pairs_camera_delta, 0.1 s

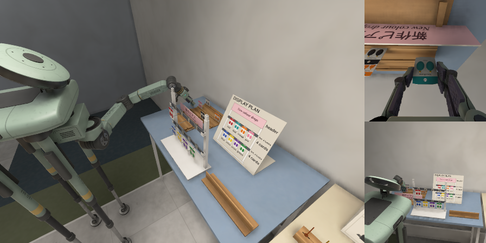R 72 -157 1279, 58 43 69, -49 -49 72, 51. Base. Camera 747, -7 -80 -60

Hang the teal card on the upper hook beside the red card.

position x=-18 y=-14 z=-37 rotation rx=-0.1 ry=-0.2 rz=+0.2 grip=-6 | base forward=+0 left=+0 turn_left=+0.0
